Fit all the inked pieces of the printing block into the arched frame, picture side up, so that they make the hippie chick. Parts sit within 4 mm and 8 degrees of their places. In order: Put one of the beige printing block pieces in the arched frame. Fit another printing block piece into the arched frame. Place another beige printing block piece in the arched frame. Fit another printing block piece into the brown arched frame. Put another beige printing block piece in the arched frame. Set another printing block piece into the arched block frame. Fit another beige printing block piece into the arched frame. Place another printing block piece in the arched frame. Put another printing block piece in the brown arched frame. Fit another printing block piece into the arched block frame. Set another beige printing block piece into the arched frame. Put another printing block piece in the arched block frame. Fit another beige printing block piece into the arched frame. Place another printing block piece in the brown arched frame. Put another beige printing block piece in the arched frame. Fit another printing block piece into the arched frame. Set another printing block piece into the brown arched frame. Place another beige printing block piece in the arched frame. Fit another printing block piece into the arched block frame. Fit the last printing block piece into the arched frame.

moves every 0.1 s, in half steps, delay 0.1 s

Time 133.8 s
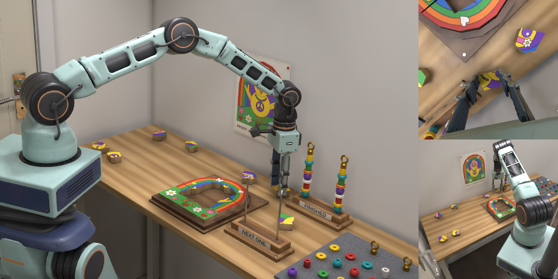C523 R561704645501600501475499597048e484593629

R500472500500500500494
R492454498500506500500
R476446490500518500500
R453448483500532500500
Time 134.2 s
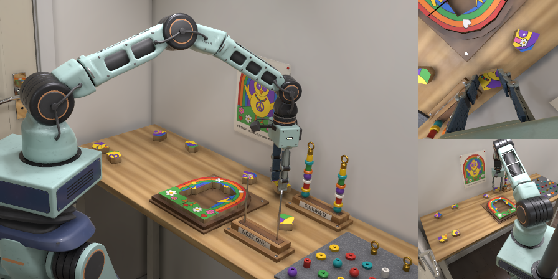C523 R560697645501600501478499598048e481586629

R426462475499542502500
R407478469499550502500
R400490466499552502500
R398496466499552504500
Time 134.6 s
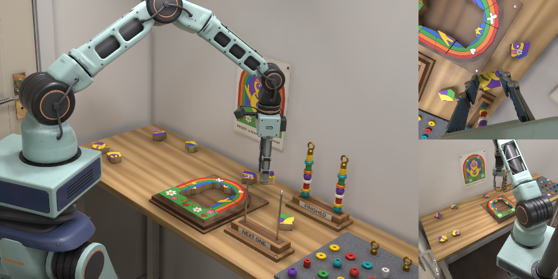C523 R543690639501600501511499599048e468569629

R400500464499550504500
R406506466499550502500
R415510471497552501500
R434512477497548503500
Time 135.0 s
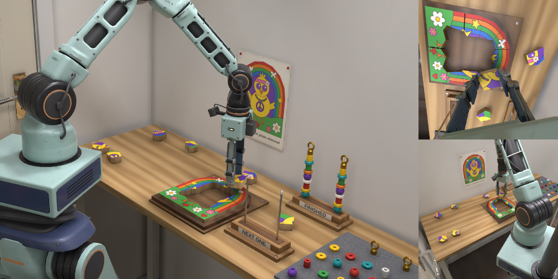C523 R524690632501600501544498590048e460560629

R450516484499542502500e481496515
R470518488499530502500
R485516495499520502500
R494512498500512500500
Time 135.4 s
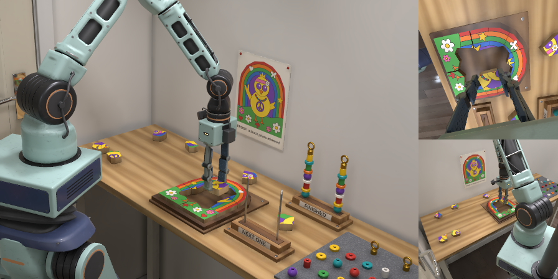C523 R513694628500600500569500572048e455558632

hold
hold
hold
hold
